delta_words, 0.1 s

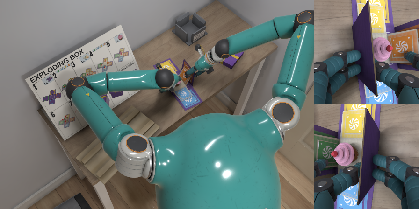R 138 1188 881, -49 87 12, 74 34 57, 8, tips 0 -9 145, 12 17 147, -12 15 146. L 56 1188 831, 14 86 49, 88 -34 34, 6, tips 0 7 145, 12 -17 146, -12 -15 147. Base. Camera 2021, 0 85 52, 100 0 0

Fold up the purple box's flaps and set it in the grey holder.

R up 12 tipaway 0 close 8t500513494i500489496m500489496 L up 12 tipaway 0 close 6t500488494i500509497m500512496 B500500500
